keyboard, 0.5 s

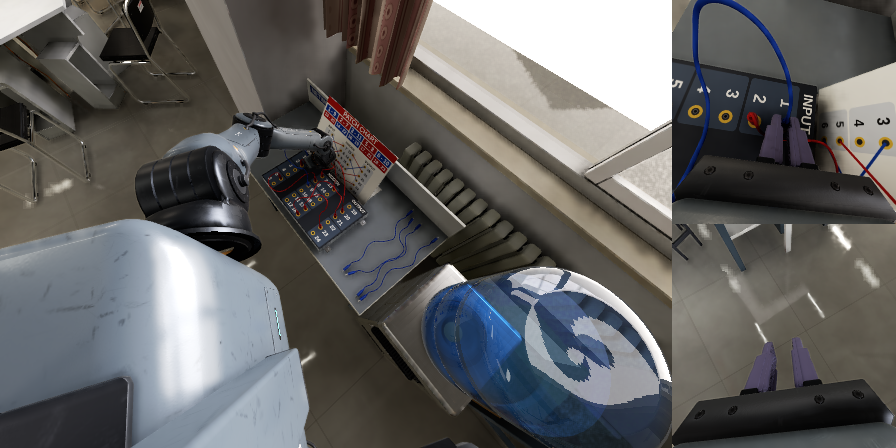R -431 926 -142, -51 86 -9, -29 -7 95, 24. L -127 879 673, -40 76 51, 78 0 62, 11. Base. Head 74 69. Camera 1745, 0 93 37, 100 0 0

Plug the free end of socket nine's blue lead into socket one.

L> a1 r7 w4 i1 z13
